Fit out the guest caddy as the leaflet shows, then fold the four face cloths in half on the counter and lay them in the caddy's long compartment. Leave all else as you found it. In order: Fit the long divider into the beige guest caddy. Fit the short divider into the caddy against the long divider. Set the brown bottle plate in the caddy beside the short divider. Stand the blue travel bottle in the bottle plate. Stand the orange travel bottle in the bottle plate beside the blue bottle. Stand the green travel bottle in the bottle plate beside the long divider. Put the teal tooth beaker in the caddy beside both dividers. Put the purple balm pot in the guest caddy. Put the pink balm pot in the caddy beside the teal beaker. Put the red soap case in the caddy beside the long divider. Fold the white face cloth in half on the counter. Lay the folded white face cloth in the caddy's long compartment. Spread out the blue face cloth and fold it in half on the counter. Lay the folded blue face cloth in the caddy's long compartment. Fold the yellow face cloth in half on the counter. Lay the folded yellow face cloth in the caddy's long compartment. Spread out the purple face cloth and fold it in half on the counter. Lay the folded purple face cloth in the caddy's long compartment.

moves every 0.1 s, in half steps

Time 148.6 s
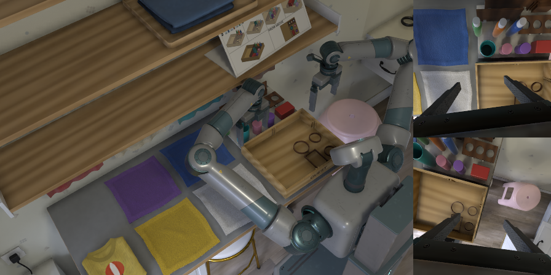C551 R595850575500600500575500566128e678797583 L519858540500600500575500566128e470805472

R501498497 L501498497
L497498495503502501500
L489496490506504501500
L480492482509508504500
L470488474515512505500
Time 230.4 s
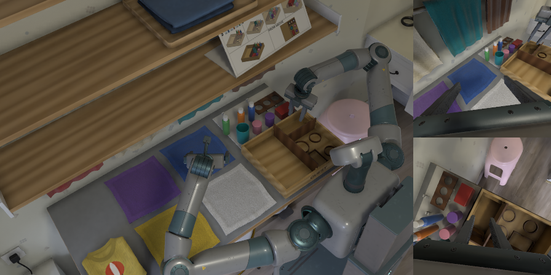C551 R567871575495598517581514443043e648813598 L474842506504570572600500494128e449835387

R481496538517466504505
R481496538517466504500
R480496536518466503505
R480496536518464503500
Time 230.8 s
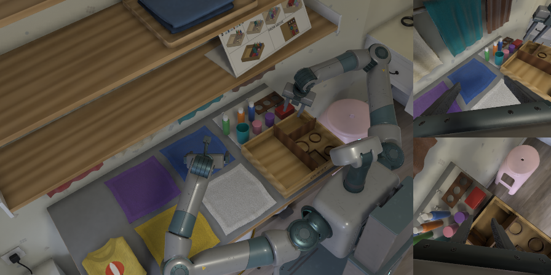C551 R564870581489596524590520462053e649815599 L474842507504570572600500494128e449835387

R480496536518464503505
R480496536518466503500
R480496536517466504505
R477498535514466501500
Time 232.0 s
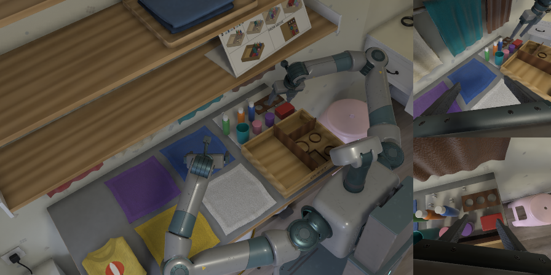C551 R551874601479593529595513528082e647822601 L474842507504570572600500494128e449835387

R479514539503466486505
R476512538505464485500
R476514538503464486500
R476520538502470487500
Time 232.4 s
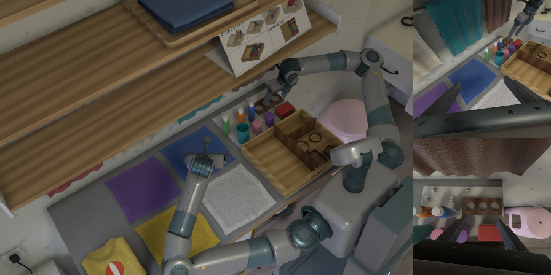C551 R547876608482595526588504548087e643823601 L474842507504570572600500495128e450835387

R476530538497476488500
R479538534494486490500
R479542531490494492503e462516502
R484538524491498494500
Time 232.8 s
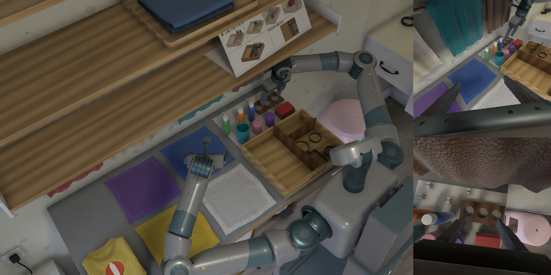C551 R543881613485596522582500557087e637826602 L474842507504570572600500495128e450835387

R490530518492500495500
R495518510495500496500
R499506506
hold
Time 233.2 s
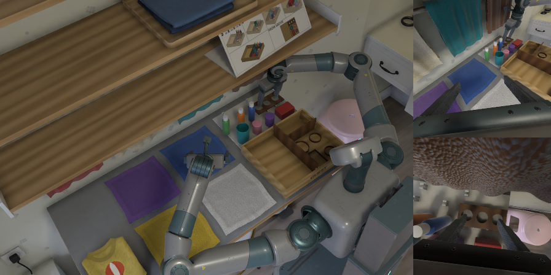C551 R541887616488598517582500557090e634828602 L474842507504570572600500494128e450835387

hold
hold
R502500499
R502502499
R501506502
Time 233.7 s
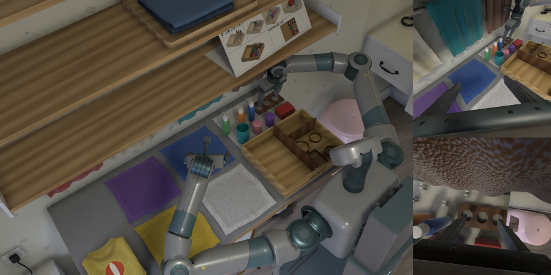C551 R541887617488598517582500557090e634828602 L474842507504570572600500494128e450835387

R501510502
R501512502
R501512502
R501512502
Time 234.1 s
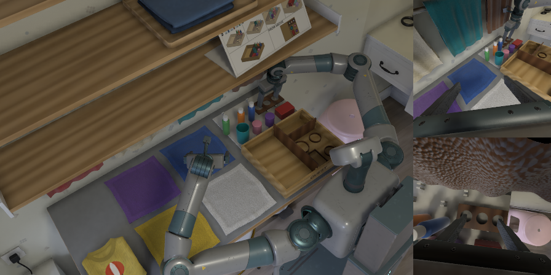C551 R541889617489598517582500557090e633829602 L474842507504570572600500494128e450835387

R501512502
R501514502501500502500
R501512502
R501512502
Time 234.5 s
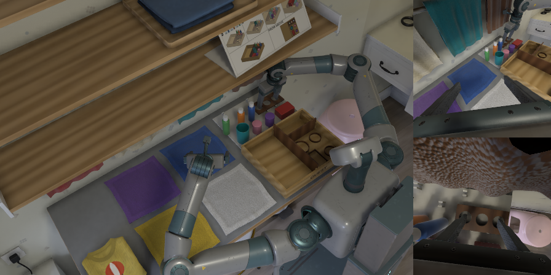C551 R540892618488598518582500557090e634830603 L474842507504570572600500494128e450835387

R501512502
R501512502
R501508502
hold
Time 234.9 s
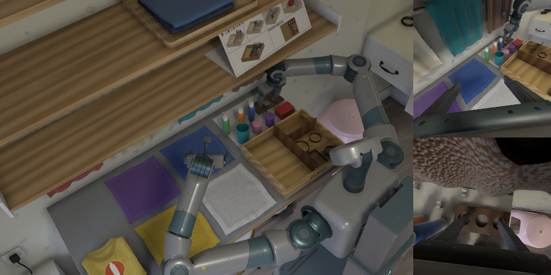C551 R540894618488598517582500557090e634831603 L474842507504570572600500494128e450835387

hold
R502500499
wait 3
R502498499500500500493
R500498500
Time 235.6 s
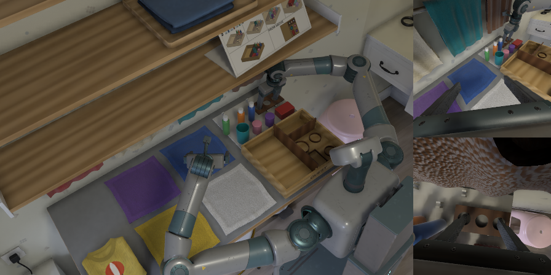C551 R540894618488598518582500557090e634832603 L474842507504570572600500494128e450835387

hold
R502498499498500501493
R502498499
R502498499500500500493
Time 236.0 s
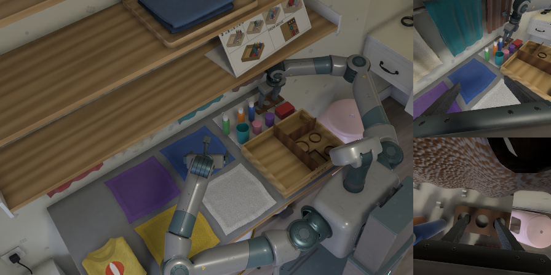C551 R540894618488598517582500557076e634832603 L474842507504570572600500494128e450835387

hold
R502498499500500500493
hold
R502498499500500500493
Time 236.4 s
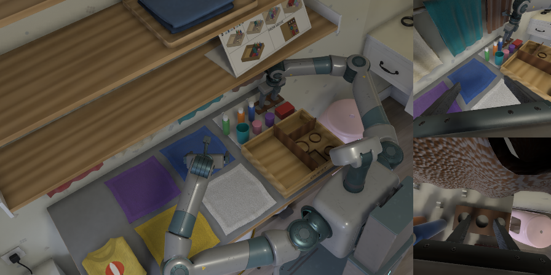C551 R540894618488598517582500557063e633832603 L474842507504570572600500494128e450835387

hold
hold
R503492498
R503482498
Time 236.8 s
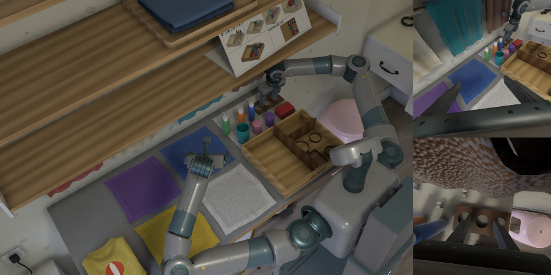C551 R540894618488598517582500557062e633832603 L474842507504570572600500494128e450835387

R505470497
R506460494
R506452491
R510448487
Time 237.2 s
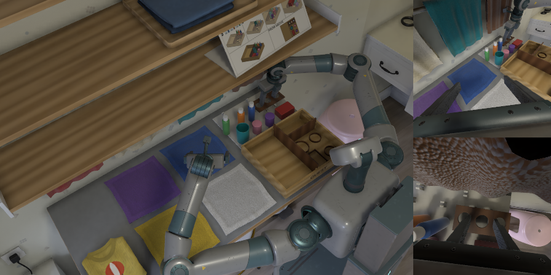C551 R540888617488598517582500557062e634829602 L474842507504570572600500494128e450835387

R517450478
R525458468
R528464462
R530468458
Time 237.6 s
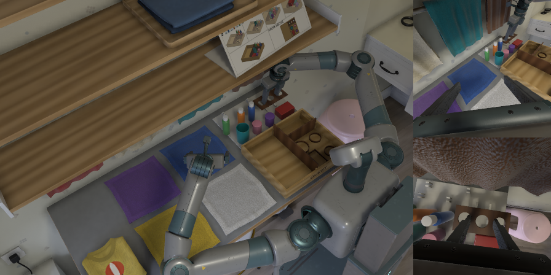C551 R544881613488598517582500557062e637825602 L474842507504570572600500494128e450835387

R531476455e521482496
R533484451
R534492449
R536496447
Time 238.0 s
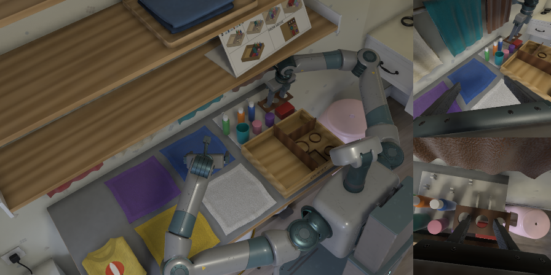C551 R549878605488598518582500557062e641823601 L474842506504570572600500494128e450835387

R534496449
R534496449
R533496447
R535496446
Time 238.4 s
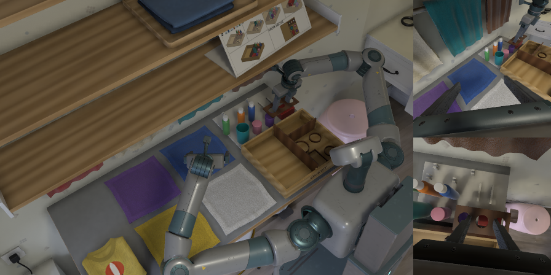C551 R554877597488598518582500557062e645822601 L474842507504570572600500494128e450835387

R536496447
R534496449e517490497
R534496449e516488495
R534496449
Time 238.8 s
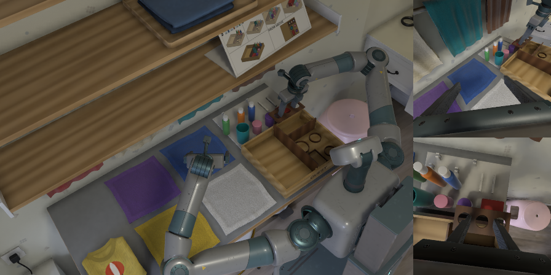C551 R560877587488598518582500557062e649821600 L474841507504570572600500494128e450834387

R534500449
R531502451
R527510455
R522518463
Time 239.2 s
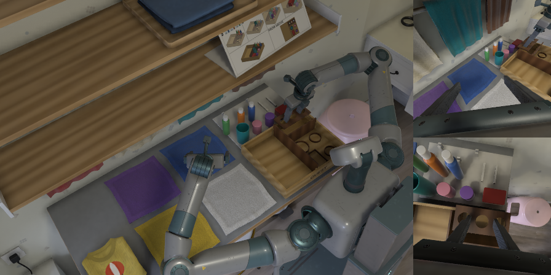C551 R565877579488598518582500557062e651820600 L474842507504570572600500494128e449835387

R515520472
R509518480
R507510489
hold
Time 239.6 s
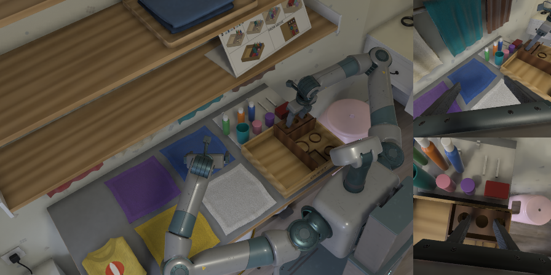C551 R567881575488598517582500557062e651821600 L474842507504570572600500494128e449835387

R503500498
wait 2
R500500500
R500504500
R499506498
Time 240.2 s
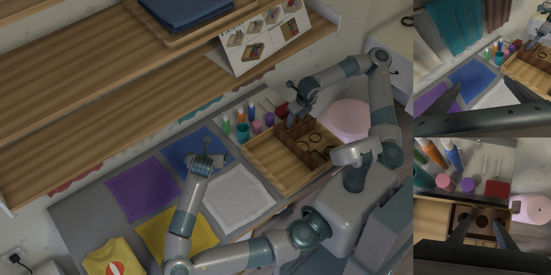C551 R567881575488598517582500557062e651822600 L474842507504570572600500494128e449835387

R499508498
R499508498
R502510499
R502510499
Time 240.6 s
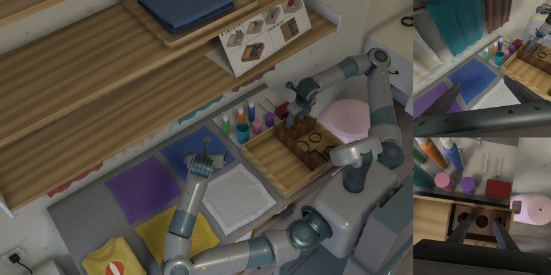C551 R567883575488598517582500557062e651823601 L474842507504570572600500494128e450835387

R502510499
R502508499
R502508499
R502496499
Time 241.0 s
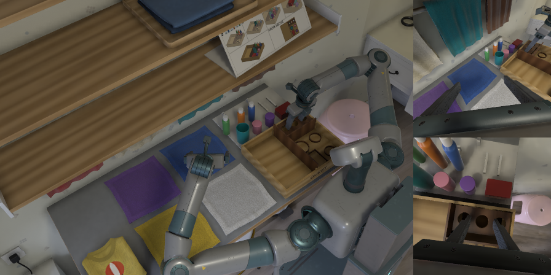C551 R567884575487598517582501557062e651824601 L474841506504570572600500494128e449835387

hold
R502494499
hold
hold
hold
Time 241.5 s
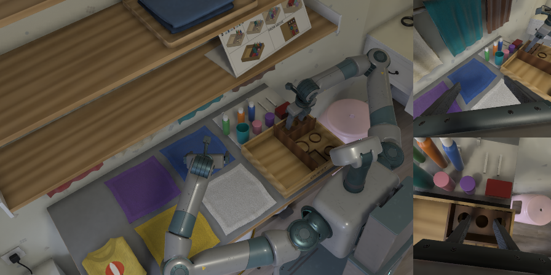C551 R566884575488598517582500557062e651823601 L474842507504570572600500494128e449835387

R504498500
R507498500
hold
R509496499
R507498500
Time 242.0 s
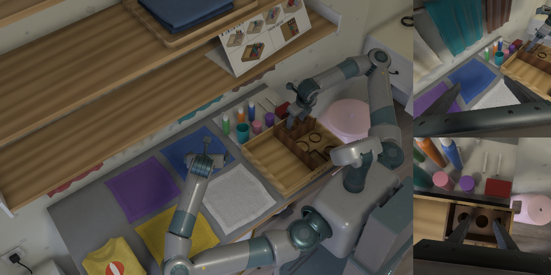C551 R567884575488598517582500557062e651823601 L474842507504570572600500494128e449835387

R504500500
R503504501
R502506499
R502508499
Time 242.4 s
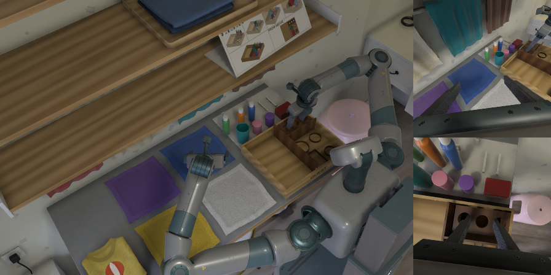C551 R568885575488598517582500557062e652824601 L474842507504570572600500494128e449835387

R503508498
R502508499
R502506499
R502506499
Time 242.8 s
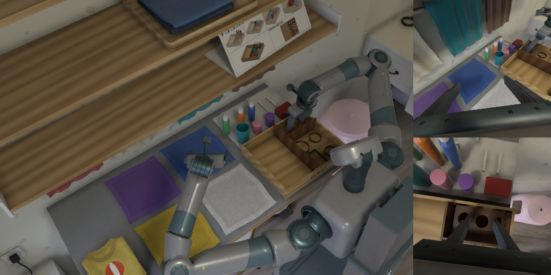C551 R568886575488598517582500557062e652825601 L474842507504570572600500494128e449835387

R502506499
R502508499
R502508499
R502498499500500500500
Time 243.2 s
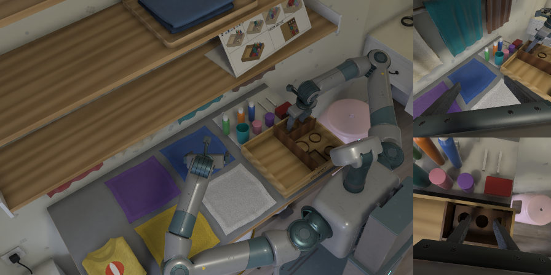C551 R568887575488598517582500557062e651825601 L474841506504569572600500494128e449835387

hold
hold
hold
hold
hold
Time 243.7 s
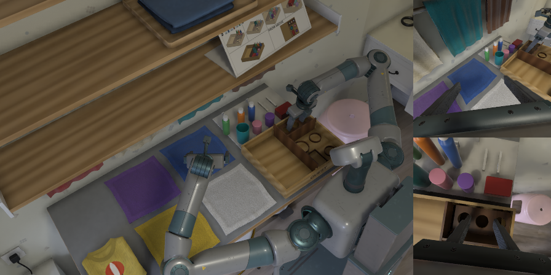C551 R568887575489598517582500557062e651825601 L474842507504570572600500494128e449835387

R503498501501500502520
hold
hold
hold
R502496499
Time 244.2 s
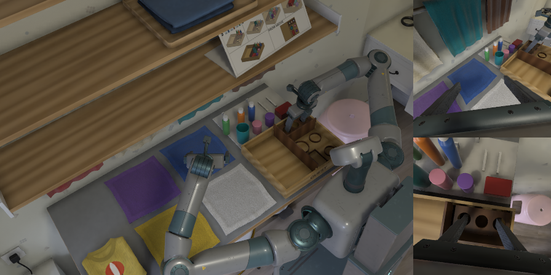C551 R568887575488598518582500557082e652825601 L474842507504570572600500494128e450835387

R502488496
R502476496
R504462495
R501452497501500502495
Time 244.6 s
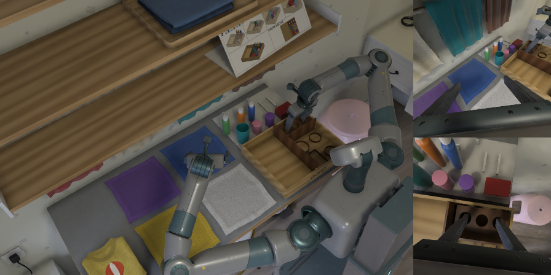C551 R568884575488598517582500557082e652824601 L474842507504570572600500494128e449835387

R489444505506500506500
R472442512512500509493
R460442520519500512500
R452442525524502516493e474466492
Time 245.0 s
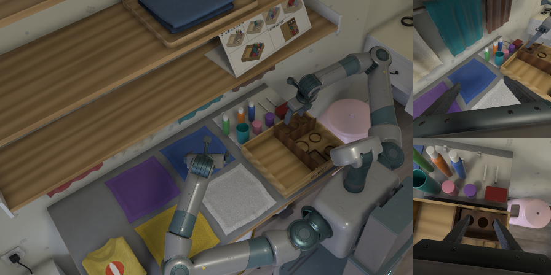C551 R564874576484596523582500557070e650819600 L474842507504570572600500494128e449835387

R448444527525502518500e474468492
R447446528523500519494e470472490
R443454526521500515500e465476493
R439464526517500513496
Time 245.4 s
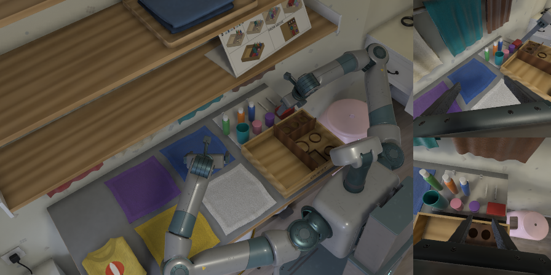C551 R556866581476591535582500557057e645814598 L474842506504570572600500494128e449835387

R433474525515500509500
R429480522512500509496
R428486521512500509500
R430486520510500508496
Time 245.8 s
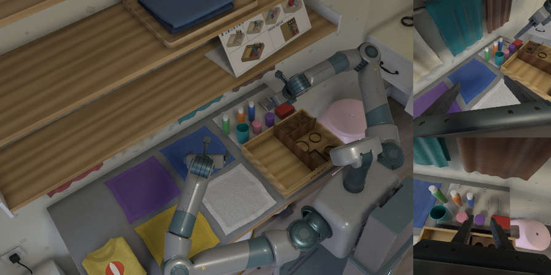C551 R544862585471586542582500557049e636812597 L474842507504570572600500495128e449835387

R430488520510500508500
R430488520510500508496
R433494520511498507500
R438502522509500506500
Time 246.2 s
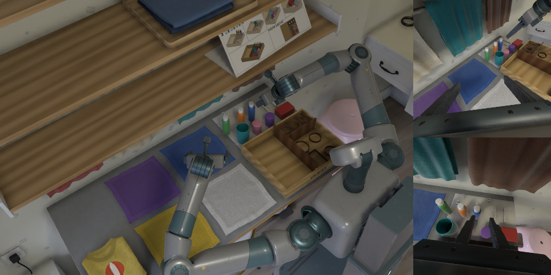C551 R530860589467582548582500557041e627812597 L474842506504570572600500495128e450835387

R453516522
R467526523502500503500
R481528519
R490522513
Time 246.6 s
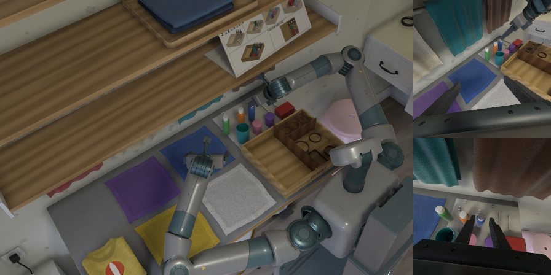C551 R523864593466580549582500557041e622815597 L474842506504570572600500495128e449835387

R495512508
hold
hold
hold
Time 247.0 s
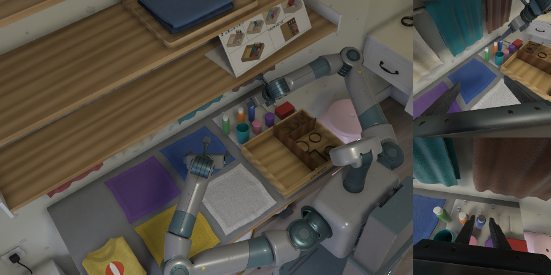C551 R522865594466580549582500557041e621816597 L474842506504569572600500494128e450835387

R501504502500500500497
R499510506500500500496
R495516508
R494516509
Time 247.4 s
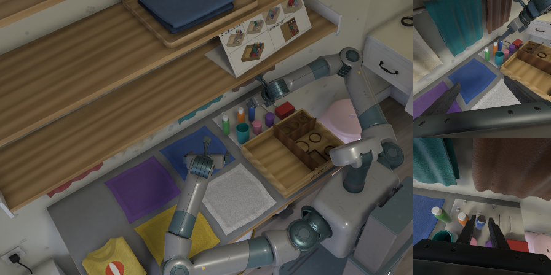C551 R521867594466580549582500557037e621817597 L474842506504569572600500494128e450835387

R494516509
R495516508
R499510506
hold
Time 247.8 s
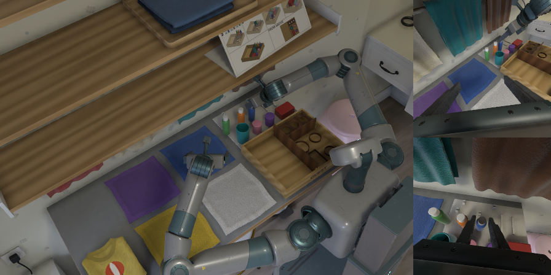C551 R520870596466580549582500557037e620819598 L474842506504570572600500494128e450835387

hold
R503498501502500499495
hold
R502498499500500500495
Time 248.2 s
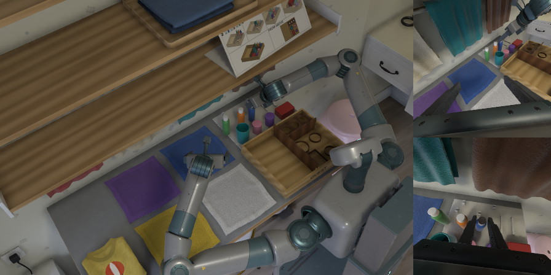C551 R520870596466580550582499557027e620819598 L474842506504569572600500494128e450835387

Re502496499
R503498501501500502495
R503498501
R503498501500500500495
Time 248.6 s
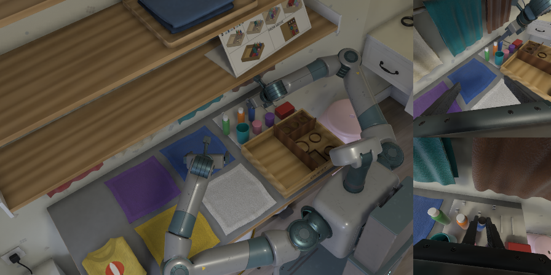C551 R520870596466579550582500557022e620818598 L474842506504570572600500494128e450835387

hold
R503498498500500500495
hold
hold
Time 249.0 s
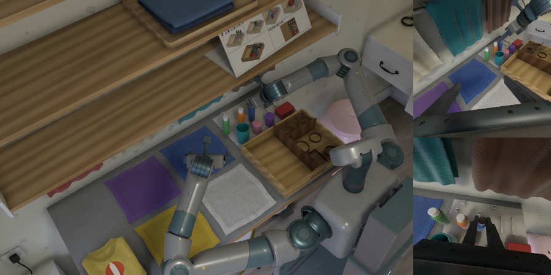C551 R520870596466579550582500557022e620818597 L474842506504570572600500494128e450835387

hold
hold
R503490501
R503482501
R509470504
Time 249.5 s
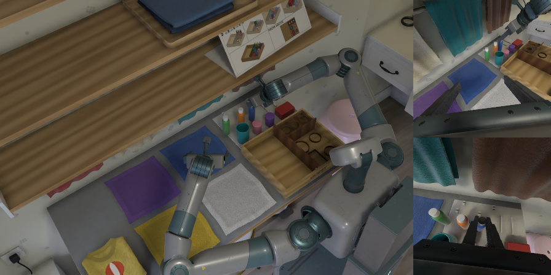C551 R520869596466580550582500557022e620817597 L474842506504570572600500494128e450835387

R520466509
R535464516
R550468524
R559470527
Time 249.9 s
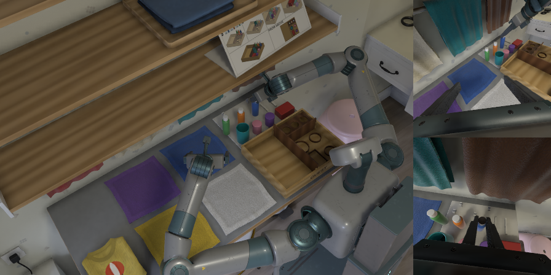C551 R525863599466580550582500557022e626815598 L474842506504569572600500494128e449835387

R562472528
R563474527
R564476524
R566478523
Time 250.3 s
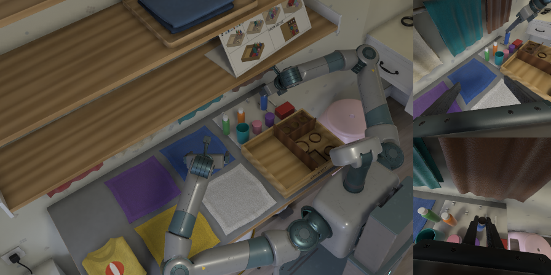C551 R536859604466580550582500557022e637815599 L474842506504569572600500494128e449835387

R565478519
R567480510
R568482500
R569484490e562498495
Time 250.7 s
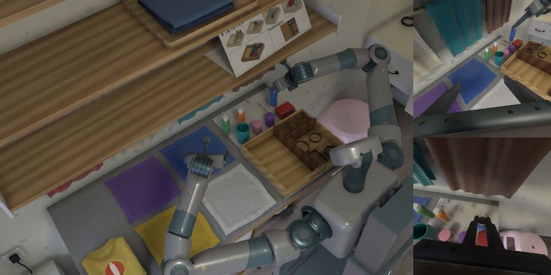C551 R547856605465579550582500557022e648816599 L474842507504569572600500494128e449835387

R569486486e561496493
R564488486
R558490488
R546492491
